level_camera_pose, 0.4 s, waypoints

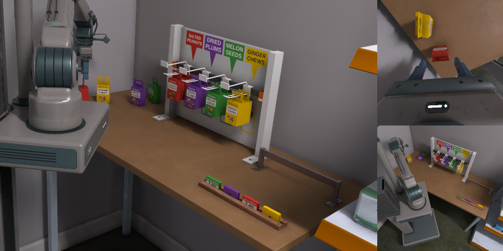R -382 570 1961, 0 100 0, 30 0 -95, 72. Base. Camera 707, 3 36 93, 100 -8 0
R405643740500600500530500405072 B500500500

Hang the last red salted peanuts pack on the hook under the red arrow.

R404657740501600500533499406072
